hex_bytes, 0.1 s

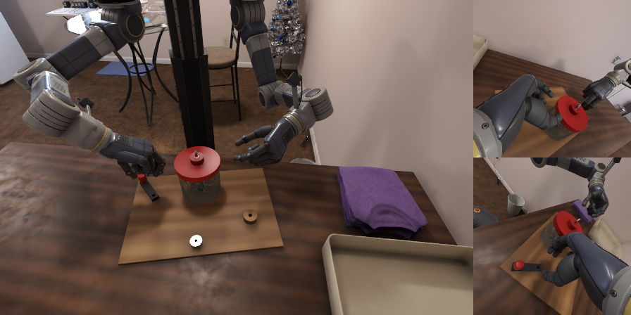R -239 449 427, 0 100 0, 96 0 28, 38, tips 15 20 124, 24 73 125, 6 73 125, -10 40 66, -22 39 60. L 6 385 442, -91 41 6, 7 0 100, 25, tips 14 -19 124, 15 -74 125, 6 -44 74, -10 -40 66, -21 -39 60. Base. Camera 556, 0 68 73, 100 0 0

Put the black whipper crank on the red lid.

8058088517F87FE7199AC800800800800800800800800800800800800800800800800800800800800800BDF800800800800800800800800800800800800800800800800800800
